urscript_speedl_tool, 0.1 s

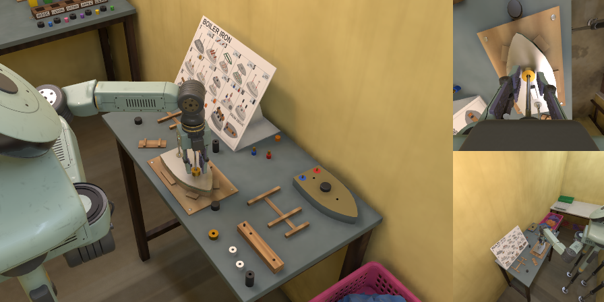R -87 951 998, 0 100 1, -95 0 -31, 31. Base. Camera 1023, 0 67 75, 100 0 0

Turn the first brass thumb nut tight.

speedl(in_tool([0.002, -0.006, -0.001, 0.00, 0.01, -2.07]), a=5)
rq_move(189)
set_base([0.000, 0.000, 0.00])
